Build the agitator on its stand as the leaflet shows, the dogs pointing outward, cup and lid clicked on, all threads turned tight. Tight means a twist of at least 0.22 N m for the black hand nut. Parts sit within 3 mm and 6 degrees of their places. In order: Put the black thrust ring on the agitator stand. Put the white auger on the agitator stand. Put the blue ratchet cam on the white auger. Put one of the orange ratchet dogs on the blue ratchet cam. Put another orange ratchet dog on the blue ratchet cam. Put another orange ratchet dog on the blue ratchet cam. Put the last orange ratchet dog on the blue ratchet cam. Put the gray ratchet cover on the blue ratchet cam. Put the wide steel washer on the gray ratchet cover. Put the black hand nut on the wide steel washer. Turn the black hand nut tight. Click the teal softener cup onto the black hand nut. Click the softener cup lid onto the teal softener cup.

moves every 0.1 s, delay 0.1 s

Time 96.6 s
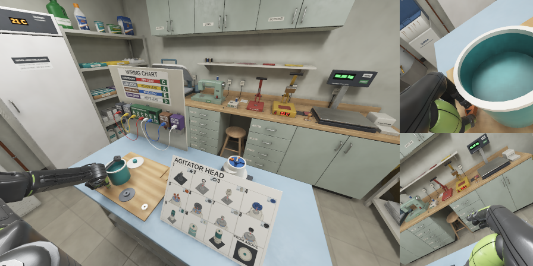C532 R628545284440539570577505563096t515488623i521606624m504606625r487607622l472604602e619548163 L378653360506599511590500456000t515465624i516442626m507456565r490459557l479460552e381560283

L526481480501505501500
L541483478501510500500m500499498r500499499l500499499
L551486485500515500500
L557491499500520500500
L556497515500521501500
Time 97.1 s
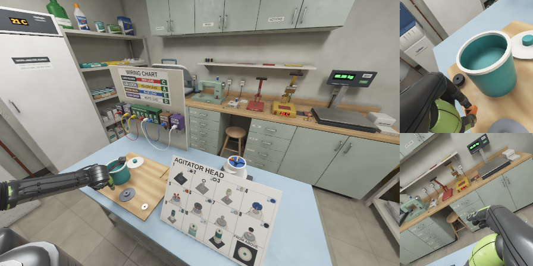C532 R628545284440539570577505563096t515488623i521606624m504606625r487607622l472604602e619548163 L394645352506599511583501444001t515465624i516442626m507455563r490458556l478458551e378560276

L551502529501519501500
L541508533502516501500
L529515527501512501500
L517519517501507500500
L508518507501503500500
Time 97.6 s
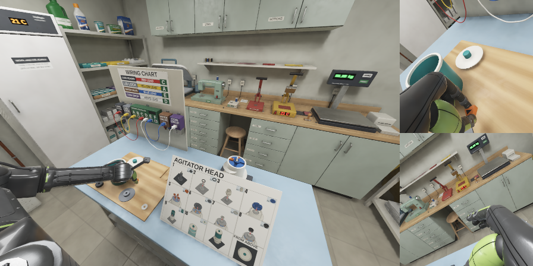C532 R628546284440539570577505563096t515488623i521606624m504606625r487607622l472604602e619548163 L418648364507599510561504421001t515465624i516442626m507454562r490458556l478458551e385561292

L502514502
hold
hold
L500499499
hold
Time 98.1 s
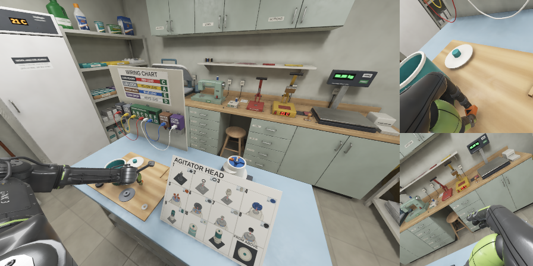C532 R628546284440539570577505563096t515488623i521606624m504606625r487607622l472604602e619548163 L420654367507599511559504419001t515465624i516442626m507454562r490458556l478458551e388562297

L500500499
L500502499
L500504500
L500504500
L500504499
L500504499
